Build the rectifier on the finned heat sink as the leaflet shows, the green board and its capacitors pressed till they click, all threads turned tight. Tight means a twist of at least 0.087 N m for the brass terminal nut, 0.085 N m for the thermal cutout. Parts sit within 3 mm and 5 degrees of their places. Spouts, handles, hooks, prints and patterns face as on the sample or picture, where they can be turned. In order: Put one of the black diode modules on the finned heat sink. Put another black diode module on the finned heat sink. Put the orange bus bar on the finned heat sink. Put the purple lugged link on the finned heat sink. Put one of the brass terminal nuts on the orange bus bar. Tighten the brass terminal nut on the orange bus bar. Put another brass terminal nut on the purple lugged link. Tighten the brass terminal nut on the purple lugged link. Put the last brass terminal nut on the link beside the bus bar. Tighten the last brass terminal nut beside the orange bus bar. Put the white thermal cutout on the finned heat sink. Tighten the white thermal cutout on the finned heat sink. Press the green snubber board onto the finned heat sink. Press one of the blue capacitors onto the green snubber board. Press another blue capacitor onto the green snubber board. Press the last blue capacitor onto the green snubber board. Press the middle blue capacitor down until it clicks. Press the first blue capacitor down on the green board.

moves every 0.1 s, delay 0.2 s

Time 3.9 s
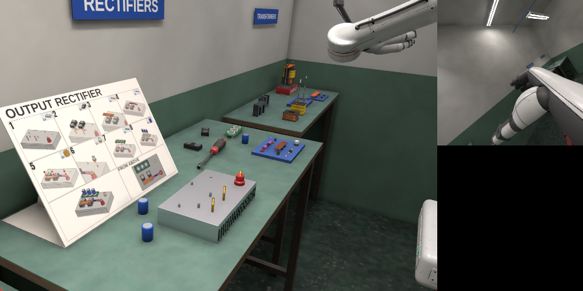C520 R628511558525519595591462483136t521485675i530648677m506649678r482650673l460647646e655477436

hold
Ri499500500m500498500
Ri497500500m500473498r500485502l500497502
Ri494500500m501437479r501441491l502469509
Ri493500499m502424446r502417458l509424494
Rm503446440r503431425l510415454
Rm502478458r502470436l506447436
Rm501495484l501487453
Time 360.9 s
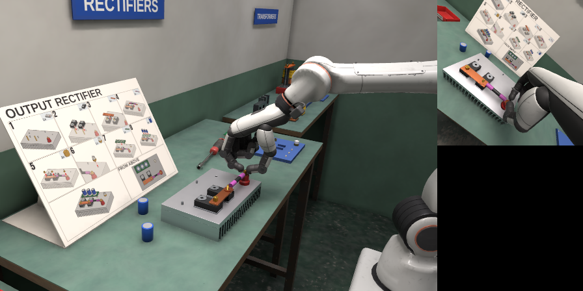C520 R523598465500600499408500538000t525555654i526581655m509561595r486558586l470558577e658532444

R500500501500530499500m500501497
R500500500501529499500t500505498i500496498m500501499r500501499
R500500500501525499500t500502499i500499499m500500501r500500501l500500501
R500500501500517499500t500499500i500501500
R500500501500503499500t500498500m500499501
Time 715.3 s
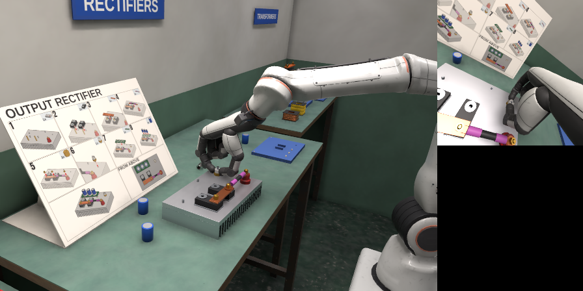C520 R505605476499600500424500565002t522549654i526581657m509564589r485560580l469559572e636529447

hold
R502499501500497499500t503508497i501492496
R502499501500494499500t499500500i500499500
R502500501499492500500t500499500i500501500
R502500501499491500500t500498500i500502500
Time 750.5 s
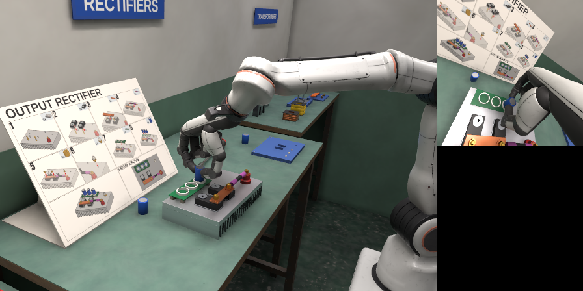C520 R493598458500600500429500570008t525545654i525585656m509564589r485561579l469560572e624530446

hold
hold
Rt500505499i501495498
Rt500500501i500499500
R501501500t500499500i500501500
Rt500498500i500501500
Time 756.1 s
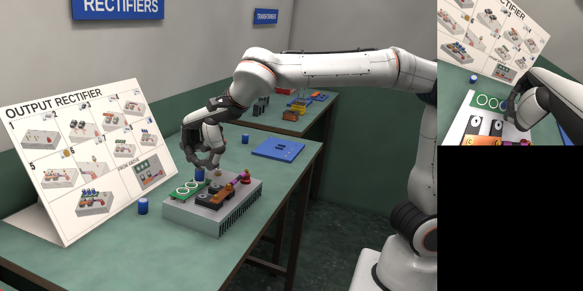C520 R493593458500600500429500570000t525556653i527576654m509563594r486559583l469558576e624530446

R501499500i499503500m500500502r500500503l501500502
Rr500500503
Rr500500503
R501497501
R501494503500501500500r500499502
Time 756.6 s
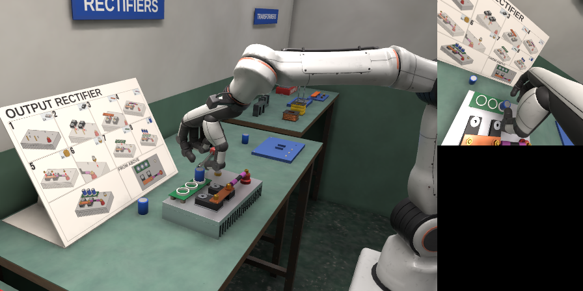C520 R493592458500600500429500570021t523537655i524596656m509562605r486558592l470555585e624530446

R503491507500502500500
R505490513500503500500
R508490523500506500500
R512492534500509500500
R515494544500513500500
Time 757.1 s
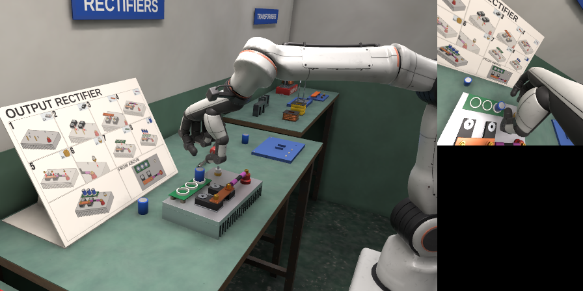C520 R494588463500600500431500573021t523537655i524596656m509562605r486557594l470555585e624530447

R517496550500516500500
R518499552500519500500
R519500553501521500500
R520502553501522500500
R521503553501524499500
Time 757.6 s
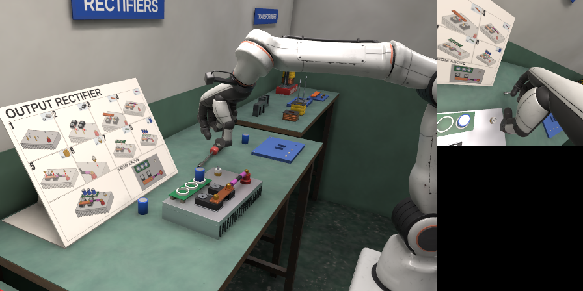C520 R502586487500600499455501589021t523537655i524596656m509562605r486557594l470555585e625529448

R520504551501524499500
R520504551501524499500
R520505551501524499500
R521506551501525499500
R521507551501525499500
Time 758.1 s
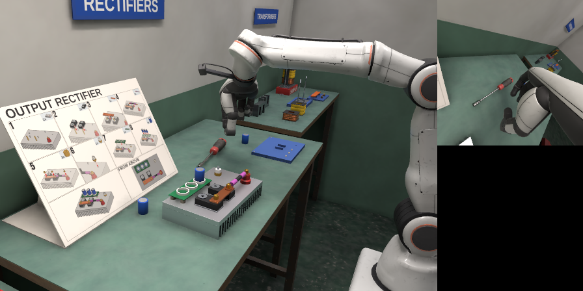C520 R512588516499600498497502600021t523537655i524596656m509562605r486557594l470555585e619530452

R521508551501524499500
R521509551501522499500
R522510552501522499500
R521511549501520499500
R520513547501518499500
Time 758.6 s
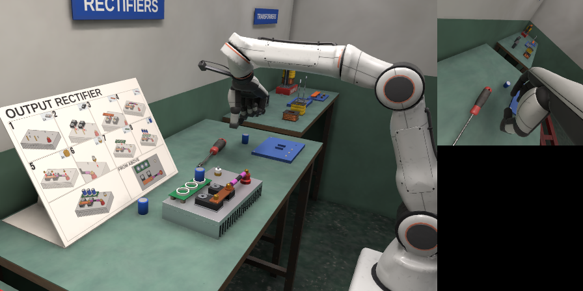C520 R523592544499600498540502592021t523537655i524596656m509562605r486557594l470555585e607535461

R518515542501515499500
R514514532501510500500
R510513523501507500500
R507512514501505500500
R504511508501503499500
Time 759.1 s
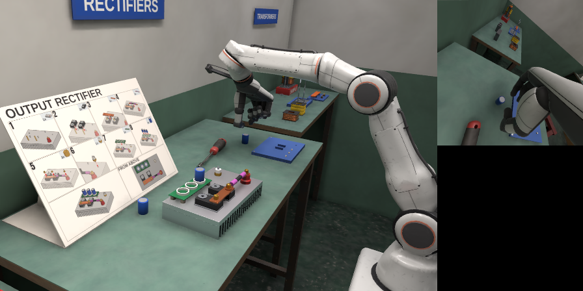C520 R531600566499600499563502577021t523537655i524596656m509562605r486557594l470555585e597542474

R502509504501502499500
R501507501501501500500
R501505500
R501503499
hold
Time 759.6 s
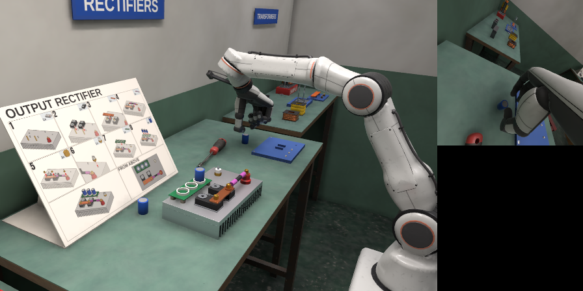C520 R533605569500600499567500574021t523537655i524596656m509562605r486557594l470555585e596544477

hold
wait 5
R500499499
hold
hold
hold
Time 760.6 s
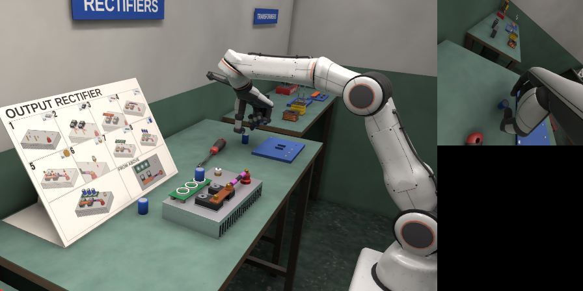C520 R532606569500600500567500574021t523537655i524596656m509562605r486557594l470555585e596543477

R500502501
R499505502
R498508502
R499508502
R500509501
R501509500
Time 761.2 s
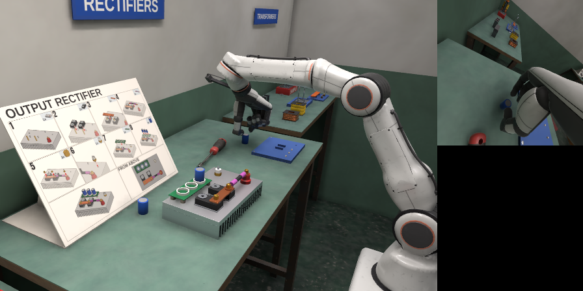C520 R532608570500600500567500574021t523537655i524596656m509562605r486557594l470555585e595544478

R500507499
R500505499t500503500i500497500
R501504500t501505499i501495500
R501503500t501504500
Rt501503500i501495500
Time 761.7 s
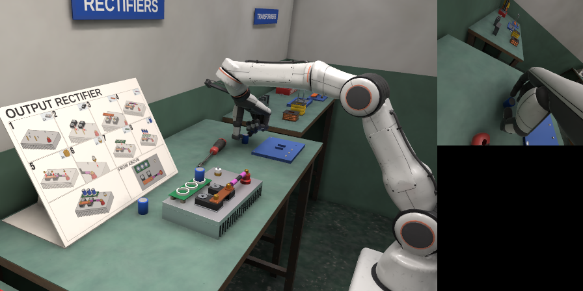C520 R531613570500600500567500574018t524538655i524595656m509562605r486557594l470555585e595545478

Ri500495500
Rt500502500i500495500
Rt500502500i500495500
Rt500503500i501495500
Rt500499500i500499500
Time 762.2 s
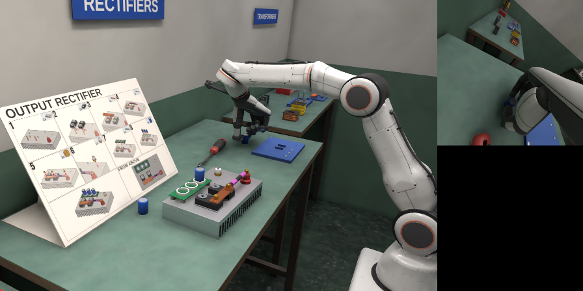C520 R531613570500600500567500574010t525543655i525588657m509562605r486557594l470555585e595545478

Rt500503498i500496498m500500499r500500498l500500498
Rt501507497i501493496m500500495r500500496l501500496
Rt501510496i502491495r500500496
Rm500500495r500500496l501501496
Rt501510496i502490496m500500496r500500496l501501496
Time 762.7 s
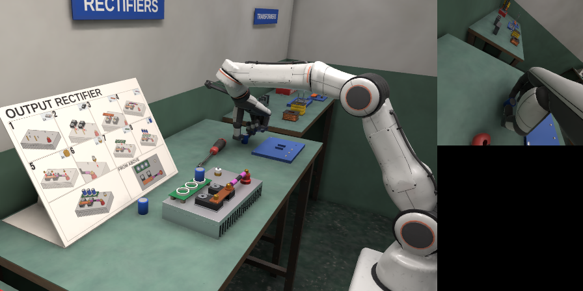C520 R531613570500600500567500574008t525544654i525585656m509562602r486557591l470555582e595545478

R501495499i501490496m500500496r500501496
R501490499m500500496r500501496l500501497
R500484497500498500500m500500496r500501496l500501497
R498481493500495500500m500500496r500501496l500501497
R493476482500491500500m500500496r499501496l500501497
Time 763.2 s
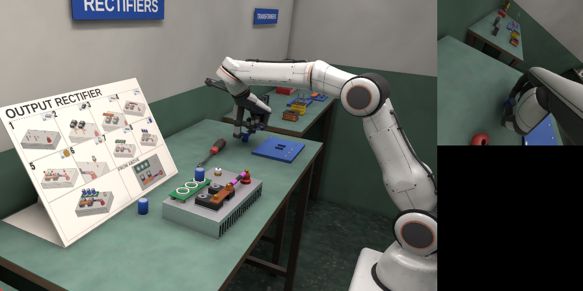C520 R532611570500600500567500574007t525545654i525585656m509562595r486557585l470557577e595544478

R489474471500488500500
R485475461500484500500m500502498r499502498l500501498
R482478456500480500500
R481481452500478500500
R481484451500476500500m500501499r500502499
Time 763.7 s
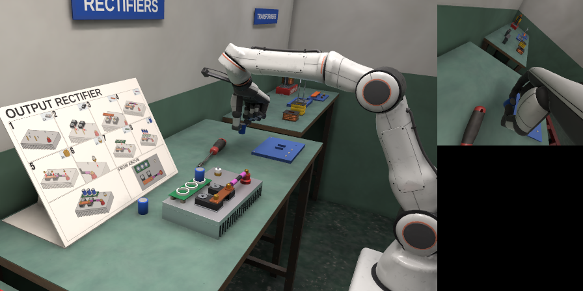C520 R526599556500600500548500588008t525545654i525585656m509563590r486559580l469559573e600539470

R481486451499475501500
R481487451499473501500
R482488452499473501500
R482490452499473501500
R482491453499472501500
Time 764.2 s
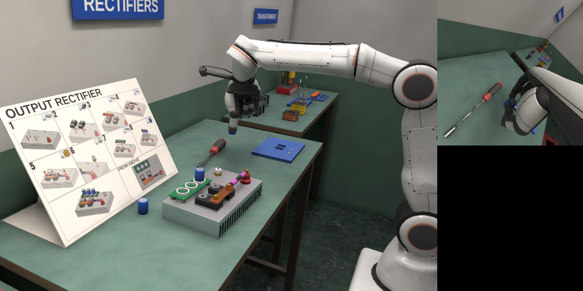C520 R516591529501600500503500600008t525545654i525585656m509564589r486561579l469559572e613532456

R483492454499472501500
R483492454499473501500
R483493454499473501500
R482493452499472501500
R482494450499472501500
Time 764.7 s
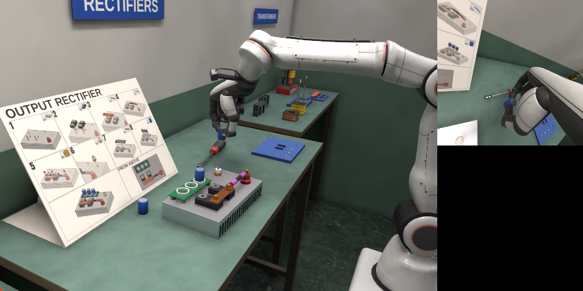C520 R506587504501600501454500589008t525545654i525585656m509564589r486561579l469559572e625529450

R482495451498474501500
R482496450498475501500
R482497449498476501500
R483498448498477501500
R483500450499480501500
